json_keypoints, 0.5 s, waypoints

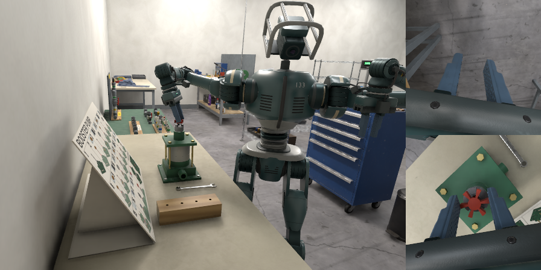R 190 -421 261, -2 34 -94, 100 3 -1, 39. L 310 271 302, -1 0 -100, -29 96 0, 31. Base. Camera 1232 -86 523, -93 -21 -29, -23 97 4
{"right": {"points": [192.8, -461.6, 373.9, 160.7, -421.7, 261.4, 219.5, -419.9, 260.7]}, "left": {"points": [310.7, 270.9, 421.9, 302.7, 294.9, 301.9, 317.2, 246.5, 301.9]}, "base": [0.0, 0.0, 0.000]}

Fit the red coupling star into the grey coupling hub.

{"right": {"points": [192.0, -460.4, 367.2, 162.5, -421.2, 254.2, 218.3, -419.5, 254.0]}, "left": {"points": [310.0, 270.2, 421.8, 302.6, 294.8, 301.9, 317.2, 246.4, 301.7]}, "base": [0.0, -0.1, 0.000]}
